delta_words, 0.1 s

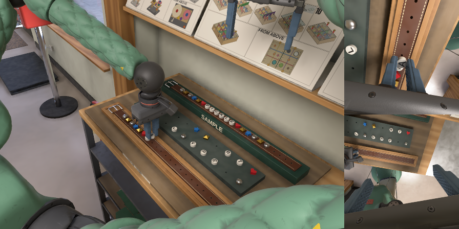R 179 223 572, 0 100 0, 88 0 -47, 110. L -60 608 718, 0 100 0, -79 0 -62, 17. Camera 683, 1 59 80, 100 -1 0

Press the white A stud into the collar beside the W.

R right 0 tipaway 0 L right 0 tipaway 0 close 17
